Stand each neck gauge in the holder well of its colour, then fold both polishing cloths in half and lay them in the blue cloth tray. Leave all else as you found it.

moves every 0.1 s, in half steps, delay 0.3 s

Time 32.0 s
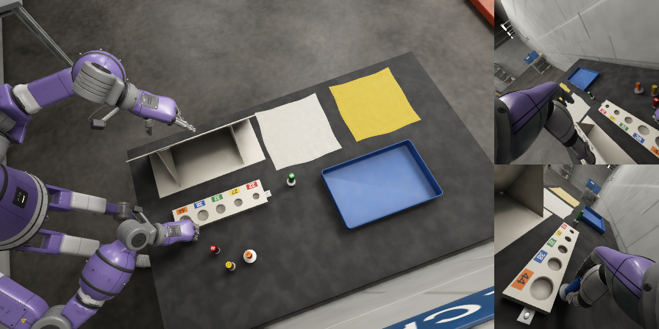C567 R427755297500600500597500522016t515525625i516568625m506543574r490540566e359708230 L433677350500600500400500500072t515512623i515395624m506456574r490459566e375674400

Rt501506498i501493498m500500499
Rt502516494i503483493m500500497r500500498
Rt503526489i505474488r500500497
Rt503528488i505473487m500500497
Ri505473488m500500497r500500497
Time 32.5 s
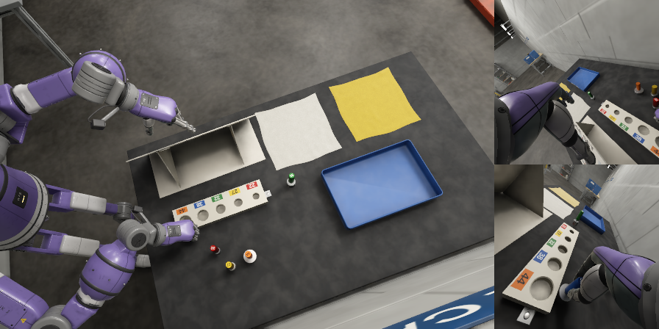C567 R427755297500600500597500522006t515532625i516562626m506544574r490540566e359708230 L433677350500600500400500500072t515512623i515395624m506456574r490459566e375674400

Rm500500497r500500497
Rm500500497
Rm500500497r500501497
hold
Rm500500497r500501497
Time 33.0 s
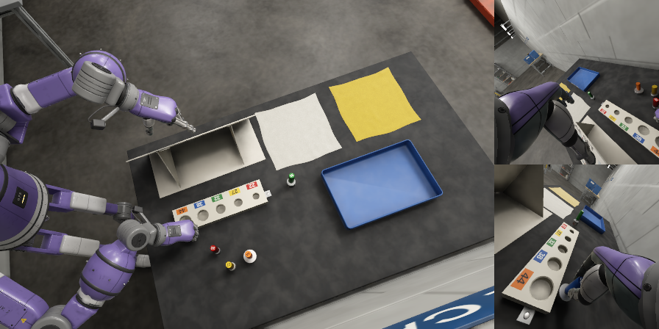C567 R427756297500600500597500522005t515533624i516561625m507544569r490540561e359708230 L433677350500600500400500500072t515512623i515395624m506456574r490459566e375674400

hold
Rm500500497r500501498
hold
hold
Rm500501499r500501499
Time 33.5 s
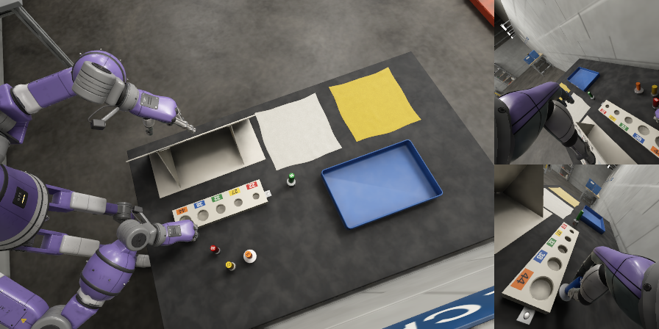C567 R427756297500600500597500522005t515533624i517561625m507544565r490542557e359708230 L433677350500600500400500500072t515512623i515395624m506456574r490459566e375674400

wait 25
R501480498
R502462501t504527489
R511440516
R518434536
R530452563
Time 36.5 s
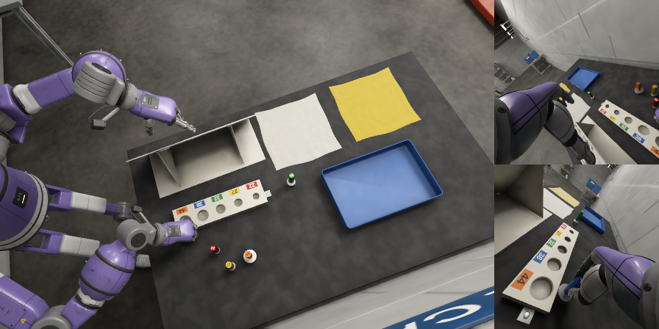C567 R427755297500600500597500522005t515533624i517561625m507545563r490543555e359708229 L434677350500600500400500500072t515512623i515395624m506456574r490459566e375674400

R537484580501500498500
R528512569
R518516543e512514544
R508512519
hold
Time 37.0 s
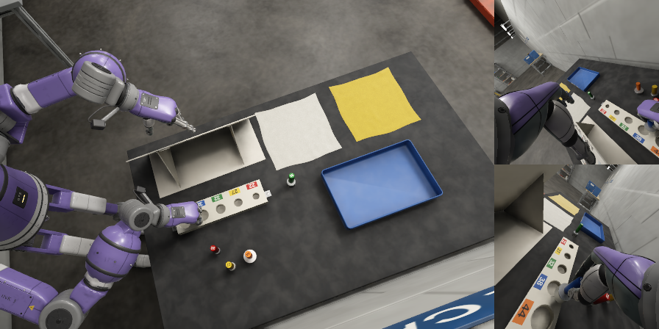C567 R434744310500600500597500522005t516533624i517561625m507545563r490543555e368704239 L434677350500600500400500500072t515512623i515395624m506456574r490459566e375674400

hold
hold
hold
hold
hold
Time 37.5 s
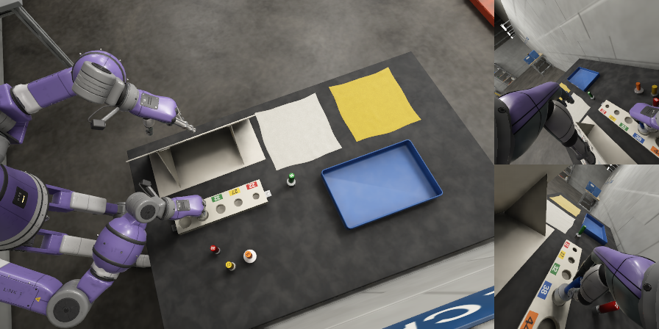C567 R436746314501600500597499522005t516533624i517561625m507545563r490543555e369705245 L433677350500600500400500500072t515512623i515395624m506456574r490459566e375674400

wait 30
R500502500
R500506500498500499500
R500510500497500500500
R500510500
R500510500
R500510500
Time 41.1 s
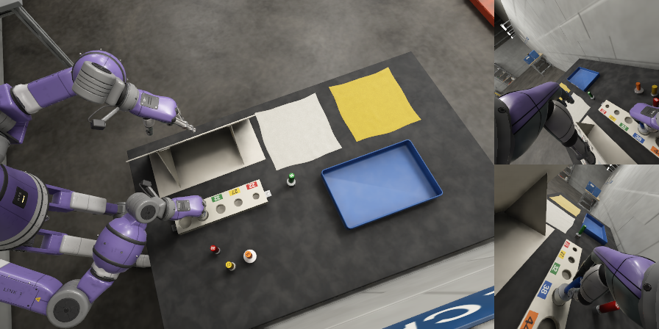C567 R436747314501600500597499522005t516533624i517561625m507545563r490543555e369706245 L433677350500600500400500500072t515512623i515395624m506456574r490459566e375674400

R500510500
R499510502
R499510502
R500510500
R500510500
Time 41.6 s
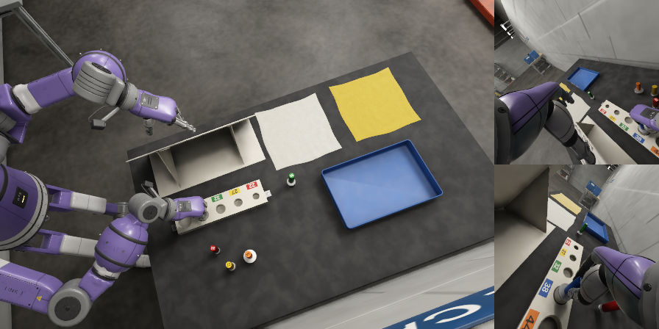C567 R436750313501600499597500522005t516533624i517561625m507545563r490543555e369707246 L433677350500600500400500500072t515512623i515395624m506456574r490459566e375674400

R500510500
R500510500
R500506500
hold
Rt505527489
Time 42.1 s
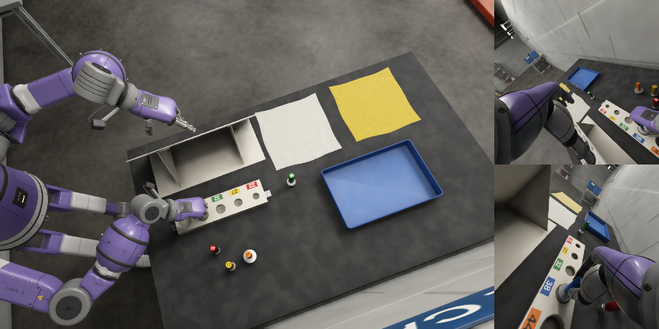C567 R436753314501600499597500522005t516533624i517561625m507545563r490543555e368708246 L433677350500600500400500500072t515512623i515395624m506456574r490459566e375674400

R500502500
hold
hold
hold
hold
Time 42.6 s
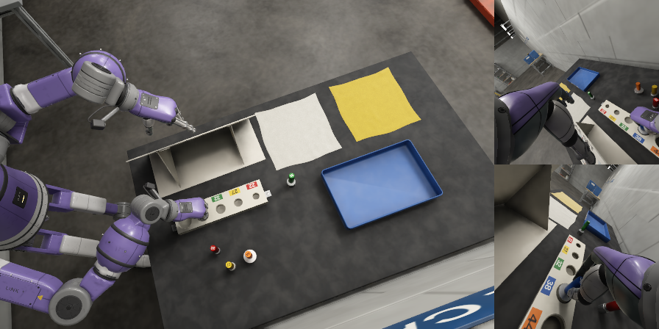C567 R436754314501600499597499522005t517533624i517561625m507545563r490543555e368708246 L433677350500600500400500500072t515512623i515395624m506456574r490459566e375674400

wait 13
R500498500
hold
hold
hold
R500498500
hold
hold
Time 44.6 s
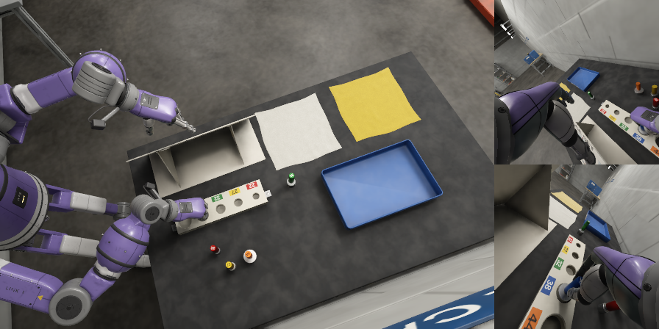C567 R435754314501600499597500522006t517533624i517561625m507545563r490543555e368708246 L433677350500600500400500500072t515512623i515395624m506456574r490459566e375674400

hold
R500500500t502525490i503476489
Rt501511496i501489496
Rt500499500i499500500
Ri497501500
